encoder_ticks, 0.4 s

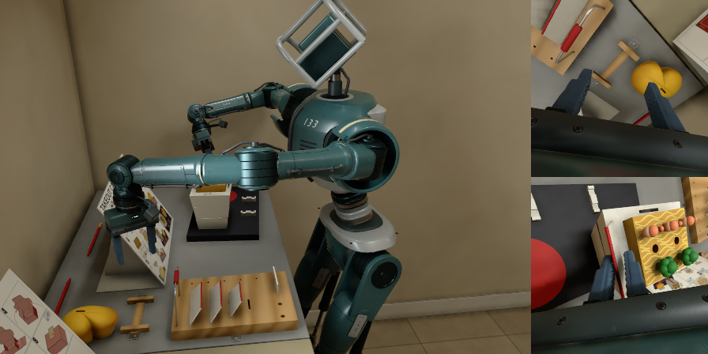R joints 117 97 -125 100 -57 89 13, 304 -409 190, -13 61 -78, 24 78 57, 14. L joints 101 21 -109 58 -73 83 143, 600 166 221, 0 -1 -100, 95 32 0, 68. Torso joints 437. Base. Camera 590 1243 836, -26 -89 -38, -96 29 -2
3381,3156,627,3190,1405,3066,2195,14,3193,2283,811,2707,1214,2989,3677,68,437,0,0,2048

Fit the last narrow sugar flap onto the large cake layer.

3386,3156,640,3178,1407,3086,2194,14,3193,2283,811,2707,1214,2989,3677,68,437,0,0,2048
